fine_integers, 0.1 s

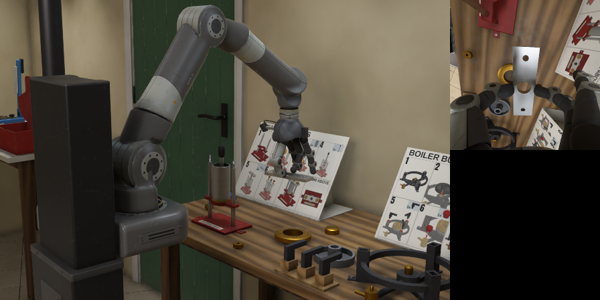R 651 83 188, 3 0 -100, 98 21 3, 35, tips 0 -32 159, 30 101 174, 0 27 161, -30 94 176. Base. Camera -640 -1217 654, 61 76 -21, 78 -62 0
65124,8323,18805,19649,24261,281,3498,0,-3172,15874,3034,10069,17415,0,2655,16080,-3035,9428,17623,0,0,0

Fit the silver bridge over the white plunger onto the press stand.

63247,13321,21691,20217,23878,192,2044,0,-1985,15302,3034,10020,17442,0,894,15185,-3034,9412,17628,11,0,-1
